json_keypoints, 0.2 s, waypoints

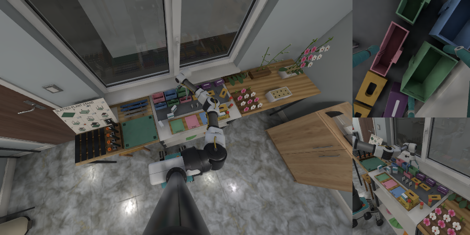R 708 -256 833, -1 -1 -100, 100 7 -1, 149, tips 0 -81 199, 71 41 199, -70 41 200. Base. Camera 39 -20 1929, 35 -8 -93, -22 -97 0
{"arm": {"points": [709.0, -255.7, 953.3, 623.8, -262.0, 833.8, 792.9, -251.0, 832.8], "thumb": [0.0, -81.1, 199.5], "index": [70.5, 40.6, 199.3], "middle": [-70.0, 40.6, 199.8]}, "base": [0.0, 0.0, 0.000]}

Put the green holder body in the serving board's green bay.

{"arm": {"points": [709.0, -255.4, 952.9, 627.1, -261.6, 833.3, 789.8, -251.0, 832.4], "thumb": [0.0, -81.4, 200.0], "index": [62.5, 35.6, 199.3], "middle": [-63.0, 36.6, 199.8]}, "base": [0.0, 0.2, 0.000]}
